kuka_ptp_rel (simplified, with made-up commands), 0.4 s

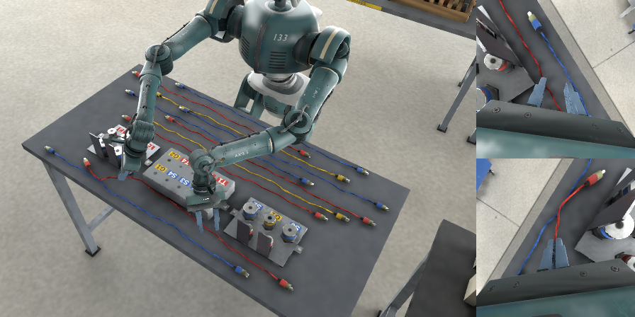R joints 83 10 -95 44 63 -78 -95, 676 -180 50, 31 -32 -90, -71 -70 1, 2. L joints 77 9 -75 43 47 -84 -100, 674 171 57, 30 31 -91, 71 -71 -1, 36. Torso joints 369. Base. Camera 1171 572 1069, -57 -35 -74, -55 83 3

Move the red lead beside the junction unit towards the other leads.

R: PTP_REL {A1 4.52, A2 6.62, A3 1.97, A4 5.54, A5 0.32, A6 -3.98, A7 -1.96}
R: GRIP(0.0)
L: PTP_REL {A1 -0.02, A2 0.01, A3 -0.01, A4 0.06, A5 -0.02, A6 -0.02, A7 0.05}
